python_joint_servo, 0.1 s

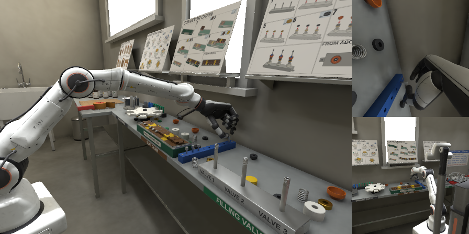R joints 21 36 68 -55 31 -6, 805 -408 64, 2 -70 -71, 100 -5 8, 9, tips 25 45 155, 25 89 157, 9 62 105, -14 58 94, -30 55 84. Torso joints 267. Base. Camera 22 -755 364, 73 64 -25, 66 -75 1
arm.servo_j([0.372, 0.629, 1.194, -0.967, 0.535, -0.104])
arm.gripper.move(0.009)
arm.move_thumb(0.025, 0.045, 0.155)
arm.move_index(0.025, 0.089, 0.157)
arm.move_middle(0.009, 0.062, 0.105)
arm.move_ring(-0.014, 0.058, 0.094)
arm.move_little(-0.030, 0.055, 0.084)
torso.move(0.267)
base.move(0.000, 0.000, 0.000)

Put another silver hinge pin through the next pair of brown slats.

arm.servo_j([0.373, 0.637, 1.217, -1.007, 0.511, -0.046])
arm.move_index(0.025, 0.088, 0.157)
